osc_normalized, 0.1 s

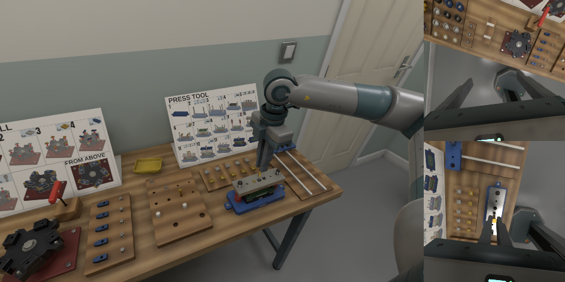R 479 -356 983, 0 0 -100, -100 2 0, 12. L 391 401 1126, 0 0 -100, 41 -91 0, 128. Base. Camera 133 -35 1420, 73 -31 -61, -39 -92 0

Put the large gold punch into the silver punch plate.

[-0.001, 0.000, -0.018, 0.000, 0.000, 0.000, 0.99, 0.000, 0.000, 0.000, 0.000, 0.000, 0.000, -1.00, 0.000, 0.000, 0.000]
